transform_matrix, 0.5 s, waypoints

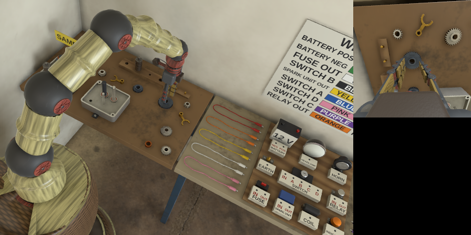R 654 -127 60, 0 0 -100, -100 -7 0, 44. Base. Camera -192 -467 1169, 56 18 -81, 50 -85 16
matrix: 0.070 -0.998 -0.004 0.654 -0.998 -0.070 0.002 -0.127 -0.002 0.004 -1.000 0.060; gripper: 0.044
base: 0.000 0.000 0.000

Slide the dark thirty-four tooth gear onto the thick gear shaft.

matrix: 0.070 -0.998 -0.004 0.655 -0.998 -0.070 0.001 -0.128 -0.001 0.004 -1.000 0.032
